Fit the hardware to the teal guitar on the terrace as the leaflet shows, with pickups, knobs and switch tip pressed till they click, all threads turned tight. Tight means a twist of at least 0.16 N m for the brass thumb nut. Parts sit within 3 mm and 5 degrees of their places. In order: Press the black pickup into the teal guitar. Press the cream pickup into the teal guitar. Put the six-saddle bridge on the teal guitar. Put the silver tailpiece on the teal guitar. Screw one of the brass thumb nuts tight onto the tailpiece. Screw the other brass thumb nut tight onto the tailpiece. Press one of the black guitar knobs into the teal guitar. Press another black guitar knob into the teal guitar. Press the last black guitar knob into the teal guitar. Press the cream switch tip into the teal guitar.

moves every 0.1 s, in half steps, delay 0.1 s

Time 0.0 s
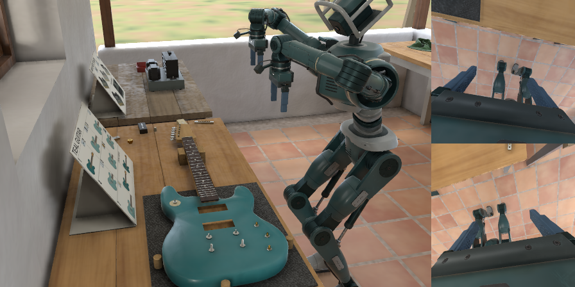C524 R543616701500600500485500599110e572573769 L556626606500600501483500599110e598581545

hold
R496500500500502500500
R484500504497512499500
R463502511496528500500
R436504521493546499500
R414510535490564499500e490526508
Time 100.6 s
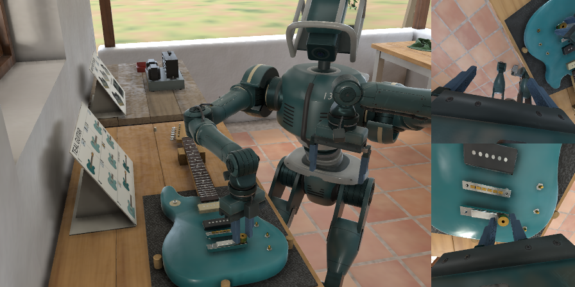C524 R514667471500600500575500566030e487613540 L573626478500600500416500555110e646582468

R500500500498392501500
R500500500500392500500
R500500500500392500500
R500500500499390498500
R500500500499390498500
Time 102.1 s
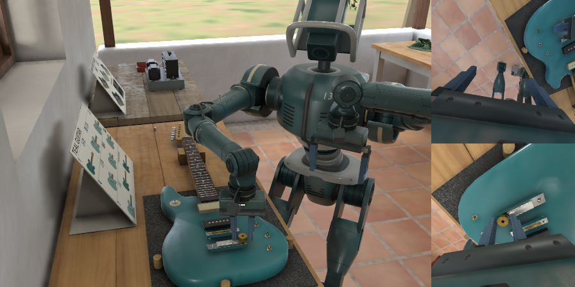C524 R514667471500600500400500507030e486612540 L573626478500600500416500555110e646582468

hold
hold
R500500500500508500500
R500500500500544500500
R498500501500584500500
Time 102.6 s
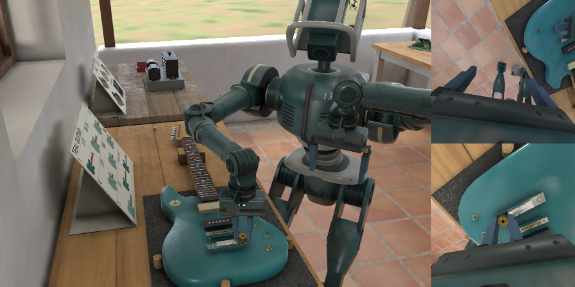C524 R514667471500600500401500512021e487612540 L573626478500600500416500555110e646582468

R498500501502604499500
R498500501503608501500
R498500501503608501500
R498500501503610501500
R500500500500610500500
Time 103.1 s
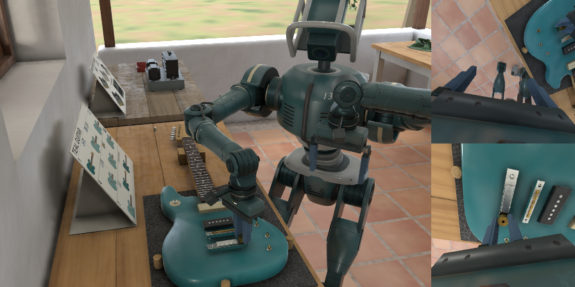C524 R514667471500600500450500587020e487612540 L573626478500600500416500555110e646582468

R498500501500608500500
R498500501502608499500
R498500501502610499500
R500500500503610501500
R500500500503610501500
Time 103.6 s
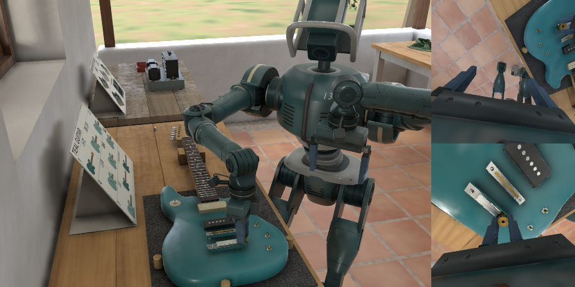C524 R514667471500600500545500590020e486613541 L573626478500600500416500555110e646582468

R500500500503610501500e504508498
R498500501502608499500
R498500501502608499500
R498500501502610499500
R497500499502610499500
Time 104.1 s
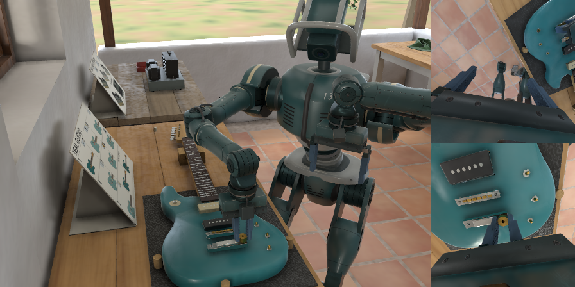C524 R514667471500600500599500513020e487614540 L574626478500600500416500555110e646582468

R497500499502608499500
R497500499502608499500
R497500499503610501500
R497500499503610501500
R497500499501610502500
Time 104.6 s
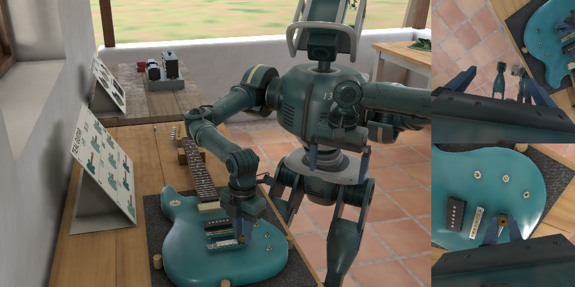C524 R514667471500600500566500424020e487615540 L573626478500600500416500555110e646582468

R497500499501610502500
R497500499503610501500
R498500501503608501500
R498500501503608501500e504510498
R498500501503610501500
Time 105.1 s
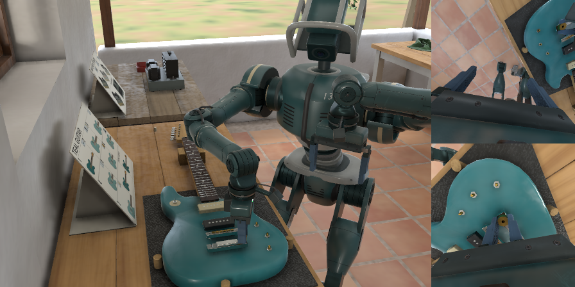C524 R514667471500600500474500404020e487616540 L573626478500600500416500555110e646582468

R498500501503602501500
R498500501502566499500
hold
hold
hold
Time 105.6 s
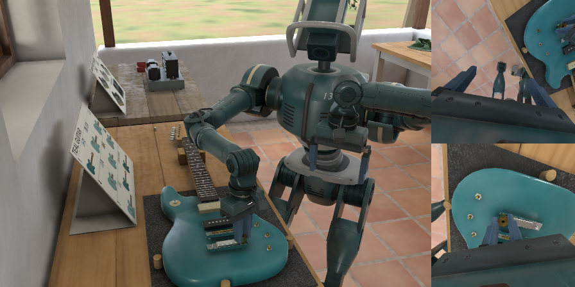C524 R514667471500600500424500435020e487618540 L573626478500600500416500555110e646582468

R498500501502500499510
hold
hold
hold
R502500499500476500500
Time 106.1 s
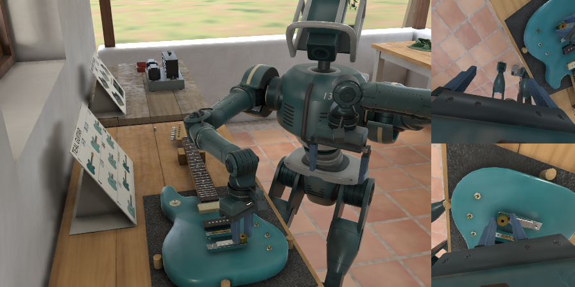C524 R514667471500600501424500435030e487617540 L573626478500600500416500555110e646582468

R500500500500434500500
R500500500498404501500
R500500500497392499500
R500500500497390499500
R500500500498390501500
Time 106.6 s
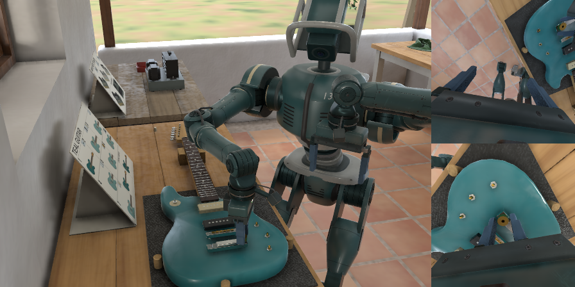C524 R514667471500600500493500400030e487616540 L573626478500600500416500555110e646582468

R500500500498392501500
R500500500500392500500
R500500500500392500500
R500500500498390501500
R500500500497390499500
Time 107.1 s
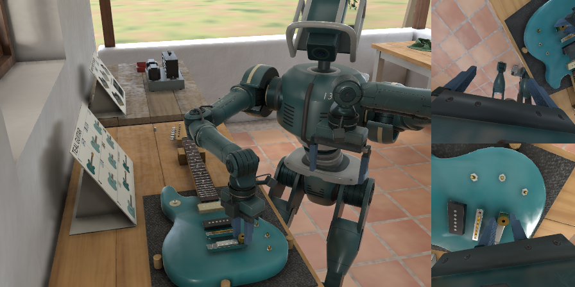C524 R514667471500600501573501431030e487615540 L573626478500600500416500555110e646582468

R500500500499392498500
R500500500500392500500
R502500499498392501500
R500500500497390499500
R500500500497390499500
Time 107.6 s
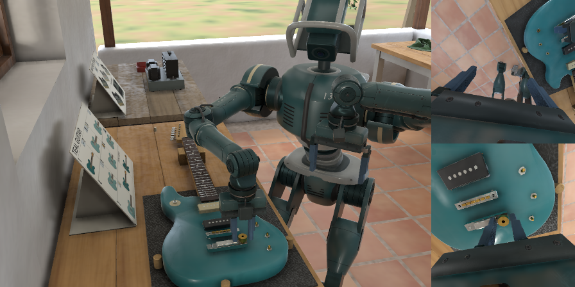C524 R514667471500600500597500522030e487614540 L573626478500600500416500555110e646582468

R500500500498392501500
R500498500500392500500
R500498500500392500500
R500500500500392500500
R500502500497390499500
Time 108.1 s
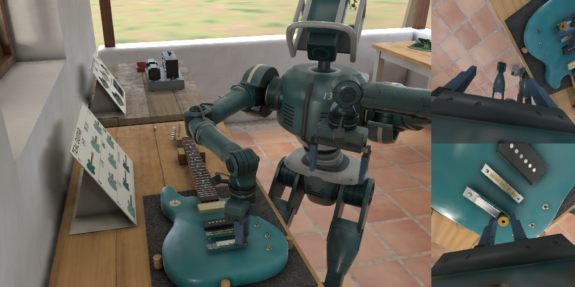C524 R514667471500600500536500593030e487613540 L573626478500600500416500555110e646582468

R500500500497390499500
R500500500500392500500
R500500500500392500500
R500500500500392500500
R500500500497392499500
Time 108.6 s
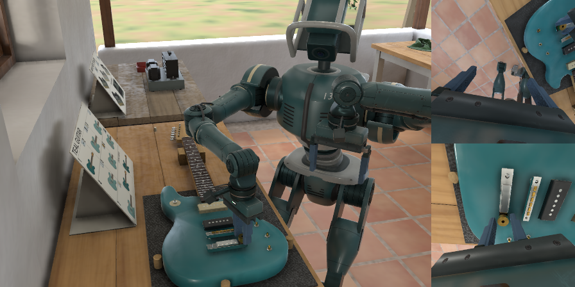C524 R514667471500600501442500581030e487612540 L573626478500600500416500555110e646582468

R500500500497390499500
R500500500498390501500
R500500500498414501500
R500500500500456500500
hold
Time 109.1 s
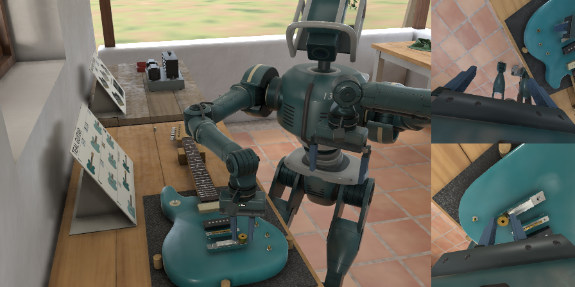C524 R514667471500600500400500508030e486612540 L573626478500600500416500555110e646582468

hold
R500500500500502500470
hold
R500500500500500500500
hold
hold
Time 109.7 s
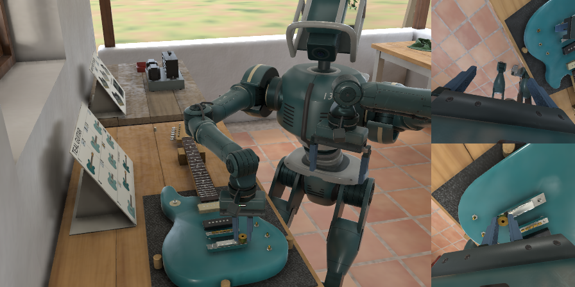C524 R514667471500600500400500507021e487612540 L573626478500600500416500555110e646582468

hold
R500500500500524500500
R500500500500566500500
R499500498502596499500
R497500499503606501500
R497500499503608501500
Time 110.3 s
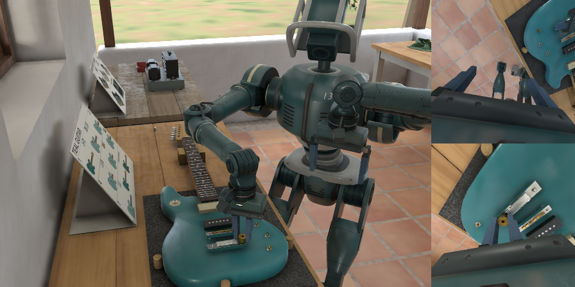C524 R514667471500600500415500553020e487612540 L573626478500600500416500555110e646582468

R497500499501610502500
R497500499501610502500
R497500499501610502500
R498500501503610501500
R498500501503608501500
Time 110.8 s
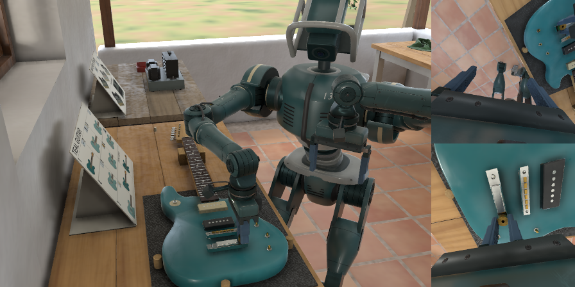C524 R514667471500600500488500599020e487612540 L573626478500600500416500555110e646582468

R498500501503608501500
R498500501502610499500
R498500501502610499500
R498500501502608499500
R498500501503608501500e504508498
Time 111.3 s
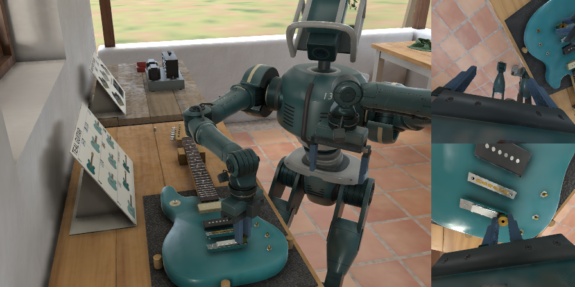C524 R514667470500600499576500565020e486613541 L573626478500600500416500555110e646582468

R498500501504610498500
R498500501504610498500
R498500501502610499500
R498500501502608499500
R498500501502608499500
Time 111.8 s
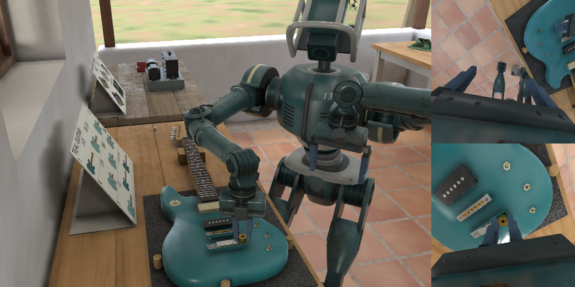C524 R514667470500600500596500473020e487615540 L573626478500600500416500555110e646582468

R498500501502610499500
R498500501503610501500
R498500501503608501500
R498500501502608499500
R498500501502610499500
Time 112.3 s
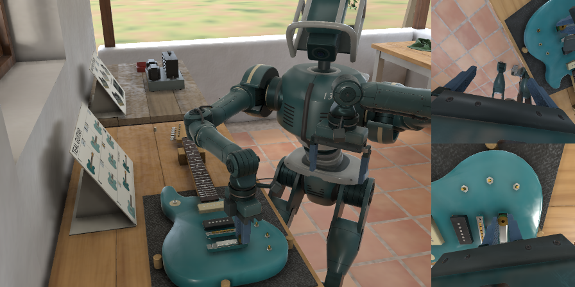C524 R514667471500600500532500405020e487615540 L573626478500600500416500555110e646582468

R498500501502610499500
R498500501503608501500
R498500501504608500500
R498500501504586498500
R498500501502544499500
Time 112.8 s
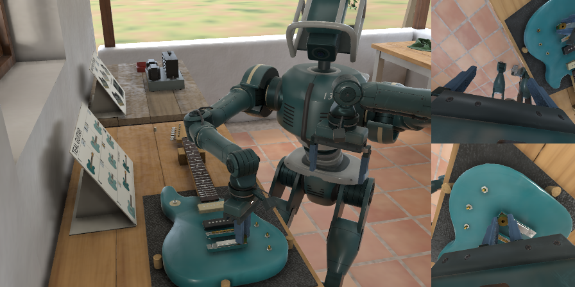C524 R514667471500600500439500421020e487617540 L573626478500600500416500555110e646582468

hold
hold
R498500501500500500510
hold
hold
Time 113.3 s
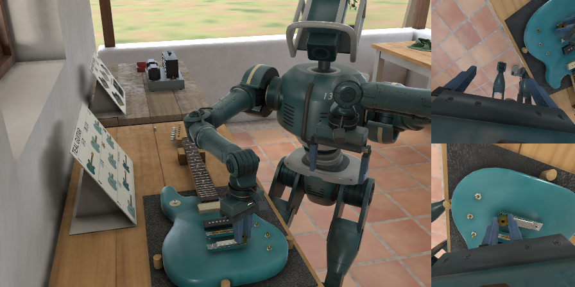C524 R514667471500600500424500435021e487617541 L573626478500600500416500555110e646582468

R502500499
R502500499502492499500
R502500499500456500500
R500500500498416501500
R500500500498394501500
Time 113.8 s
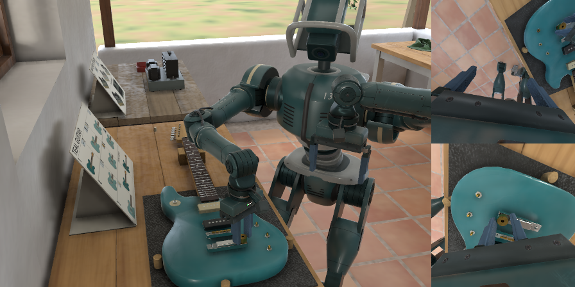C524 R514667471500600501433501426030e487617540 L573626478500600500416500555110e646582468

R500498500500392500500
R502498499500392500500
R500500500499392498500
R500502500497390499500
R498502501498390501500
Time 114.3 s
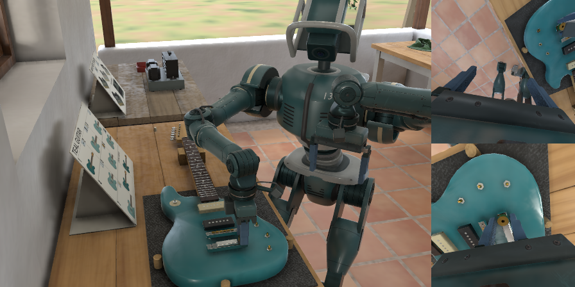C524 R514667471500600501522501403030e487615540 L573626478500600500416500555110e646582468

R500500500498392501500
R502498499500392500500
R500500500499392498500
R500500500497390499500
R500500500497390499500
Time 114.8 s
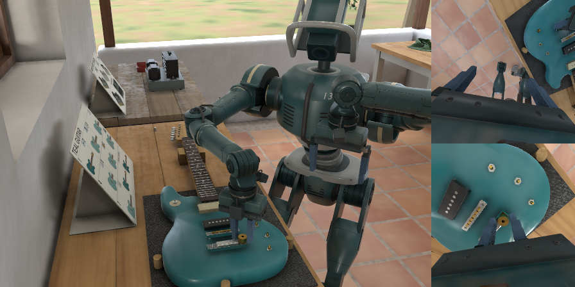C524 R514667471500600501594500465030e487614540 L573626478500600500416500555110e646582468

R500500500498392501500
R500500500498392501500
R500500500500392500500
R500500500500390500500
R500500500499390498500
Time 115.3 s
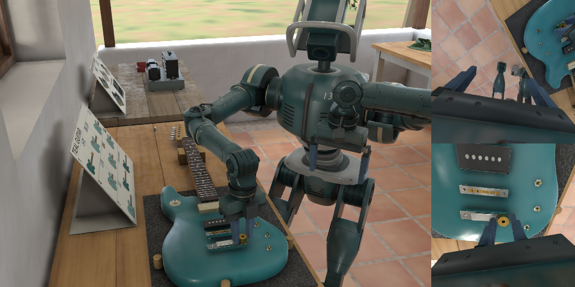C524 R514667471500600500581500558030e487613540 L573626478500600500416500555110e646582468

R500500500497392499500
R500500500498392501500
R500500500498392501500
R500500500500392500500
R500500500500390500500
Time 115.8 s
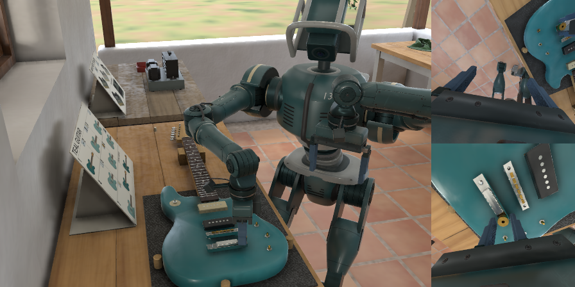C524 R514667471500600500497500600030e487613540 L573626478500600500416500555110e646582468

R500500500499398498500
R500500500499434498500
hold
hold
R500500500500500500470
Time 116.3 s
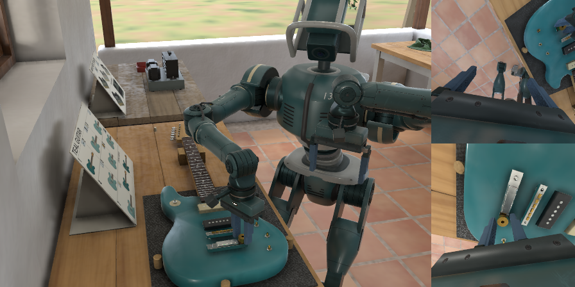C524 R514667471501600500434500575030e486612540 L573626478500600500416500555110e646582468

hold
hold
hold
R500500500501508502500
R500500500501542502500
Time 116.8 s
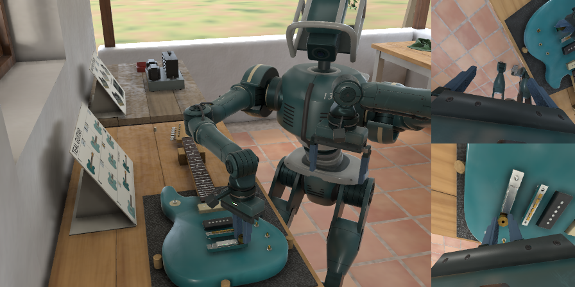C524 R514667470501600500434500575020e486612540 L573626478500600500416500555110e646582468

R500500500501580502500
R500500500502600499500
R500500500502604499500
R500500500502606499500
R500500500503606501500
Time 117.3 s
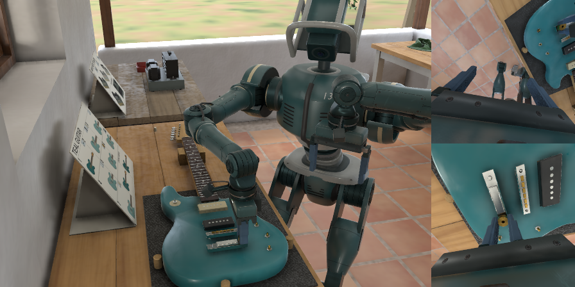C524 R514667471500600500494500600020e487613540 L573626478500600500416500555110e646582468

R500500500503604501500
R500500500503604501500
R500500500502604499500
R500500500502604499500e502512499
R500500500502604499500
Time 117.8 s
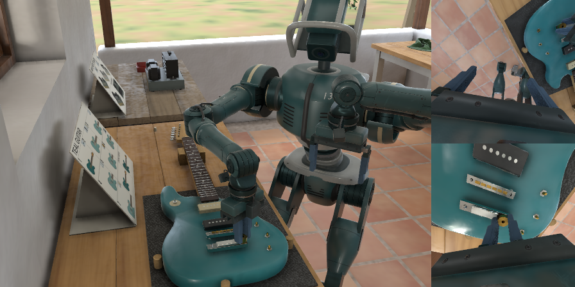C524 R514667471500600500583500556020e487614540 L573626478500600500416500555110e646582468

R500500500502606499500
R499500498502606499500
R499500498502604499500
R497500499502604499500
R497500499502604499500
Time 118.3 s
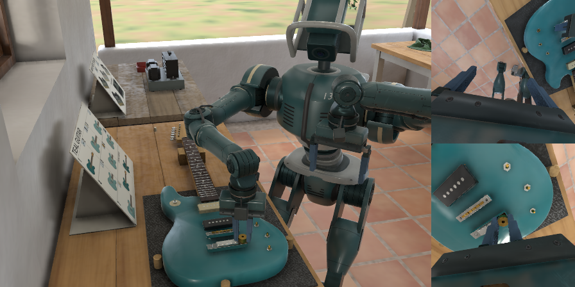C524 R514667471500600500594500465020e487615540 L573626478500600500416500555110e646582468

R497500499502606499500
R497500499502606499500
R497500499503606501500
R497500499503606501500
R498500501501608502500
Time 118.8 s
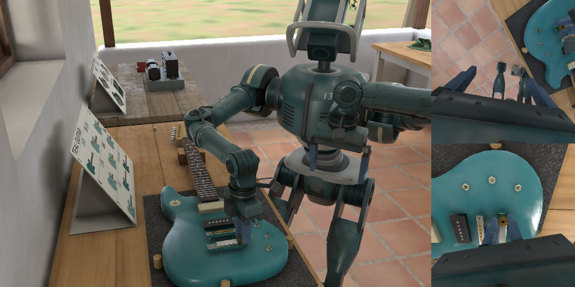C524 R514667471500600500537500407020e487616540 L573626478500600500416500555110e646582468

R498500501500602500500
R500500500500566500500
R500500500502528499500
hold
hold
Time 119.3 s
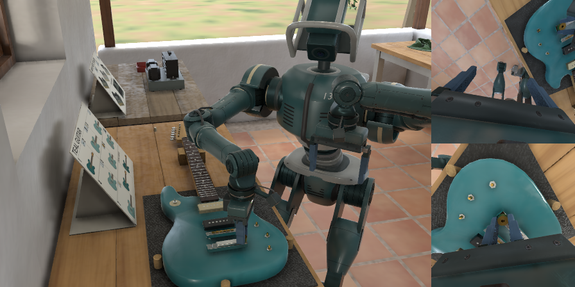C524 R514667471500600500471501404021e487617540 L573626478500600500416500555110e646582468

R502500499500500500512
hold
hold
hold
hold
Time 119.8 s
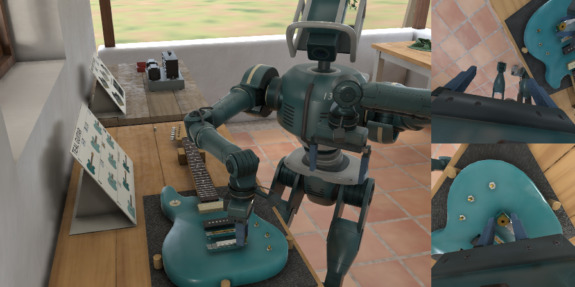C524 R514667471500600500471500404033e487617540 L573626478500600500416500555110e646582468

hold
R500468500500496500500
R498436501500492500509
R500430500498484501500
R501450502498480501500
R500474500500484500500
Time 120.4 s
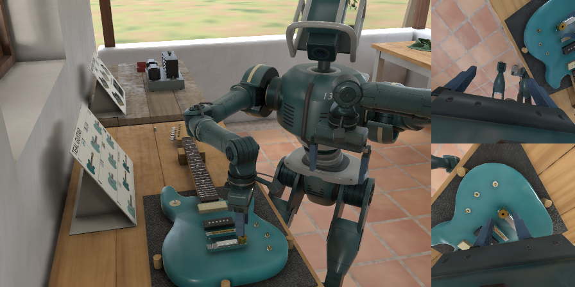C524 R514656471500600500479500402042e487610540 L573626478500600500416500555110e646582468

hold
R500500500
hold
B499499500
B497497500
B493493500
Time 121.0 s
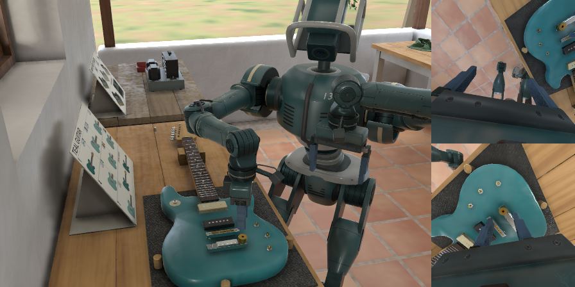C524 R514654471500600500483500401042e487610540 L573626478500600501416500555110e646582468

B488488500
B482482500
B477477500
B473473500
B469470500
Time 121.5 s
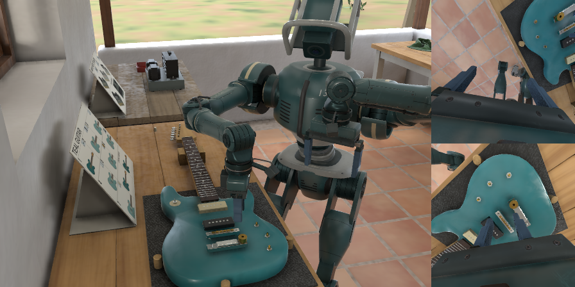C524 R512654480500600500483500401042e485610550 L571626488500600501416499555110e644582478

B466467500
B464465501
B462463501
B461462500
B461462500
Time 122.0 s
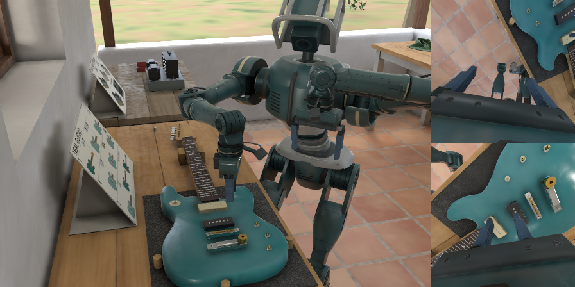C524 R508654505500600500484500401042e481610574 L567626512500600501416500555110e640582503

B462462500
B464464500
B466466500
B469469501
B472472501
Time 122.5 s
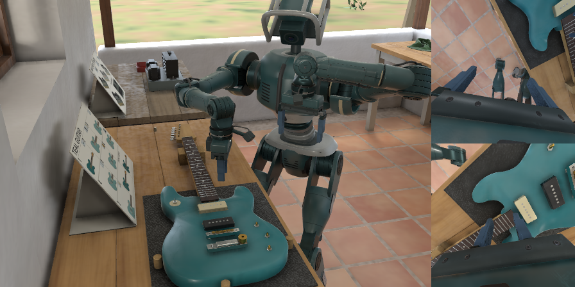C524 R502654532500600500483500401042e475610601 L562626539500600500416500555110e635582530

B476477500
B481481500
B486486500
B491491500
hold
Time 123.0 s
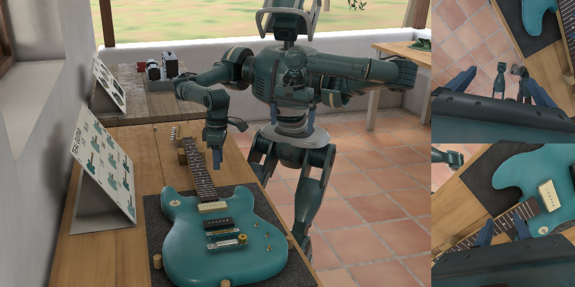C524 R499654549500600500484500401042e472610618 L558626556500600500416500554110e631582547

hold
hold
hold
hold
R472500520500488500500
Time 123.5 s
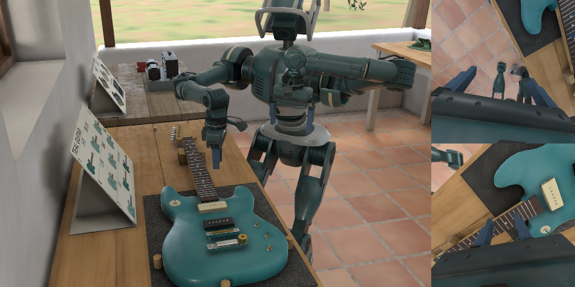C524 R499654549500600500484500401042e472610618 L558626556500600500416500554110e631582547

R442500541500476500500
R421500559500468500500
R415500565500464500500
R414502568500462500500
R415502569500460500500
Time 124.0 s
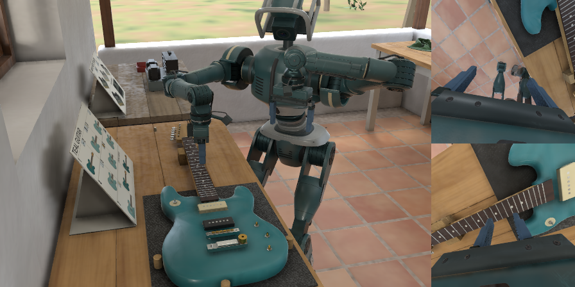C524 R485654560500600500505500400042e460611630 L558626557500600500416499554110e631582547

R416500571500460500500
R414500572500462500500
R414500572500462500500
R417502573500462500500
R418500575500462500500
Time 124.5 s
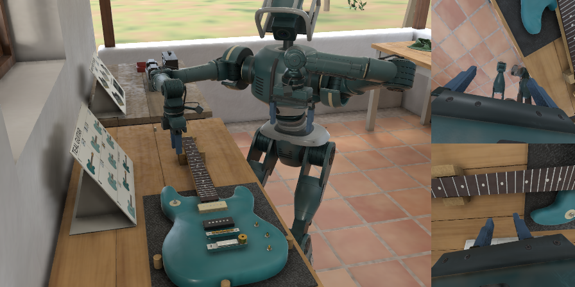C524 R460655581500600500542500409042e445612656 L558626557500600501416499554110e631582547

R420500575501462502500
R421500577501462502500
R421502577500462500500
R422500579500460500500
R423500581500460500500
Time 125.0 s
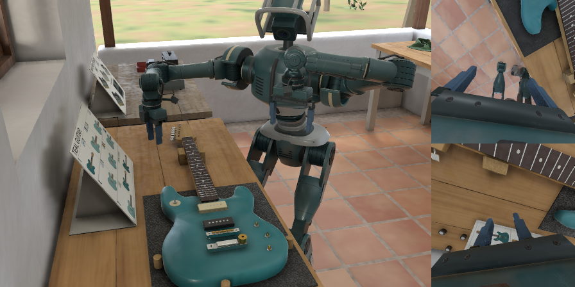C524 R441655599500600500568500427042e441612673 L558626557500600501416499554110e631582547

R426502581500462500500
R426502581499462503500
R427500583499462503500
R428500585500460500500
R429502587500460500500
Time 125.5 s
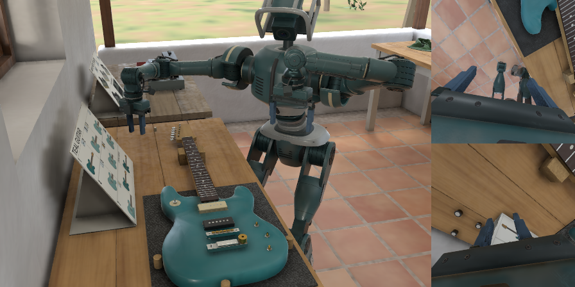C524 R420655623500600499591500458042e442611696 L558626557500600501416499554110e631582547

R431502586501462502500
R432500588501462502500
R433500587500460500500
R434500588500460500500
R435500590499462503500
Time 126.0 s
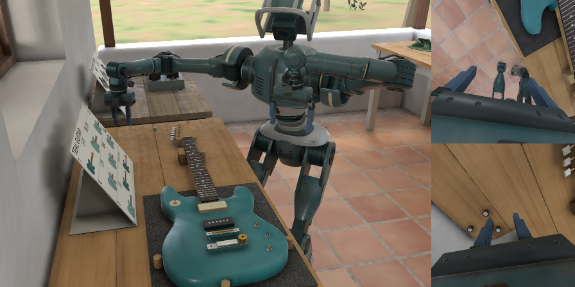C524 R404655644501600500599499488042e445610706 L558626557500600500416499554110e631582547

R436502592499462503500
R436502592501462502500
R438502591501460502500
R441502592501460502500
R443506595501460502500
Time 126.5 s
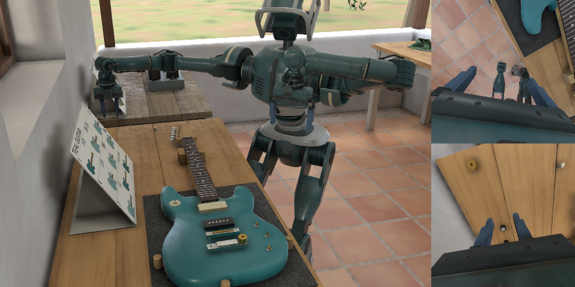C524 R386655670500600500596500526042e447609712 L558626557500600500416499554110e631582547

R444514594501460502500
R446530589501462502500
R452544579501464502500
R468556554501470502500
R483558527501478502500
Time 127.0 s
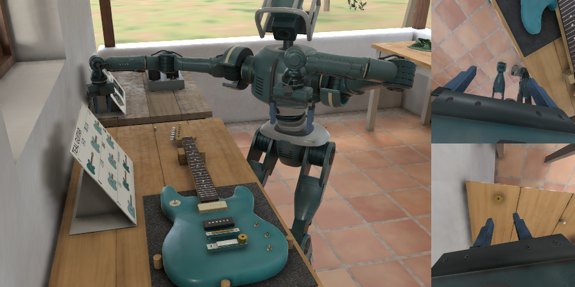C524 R374661692500600500584500554042e446610710 L558626557500600500416500554110e631582547

R493548508500488500500
R498532501
R499518498
hold
hold
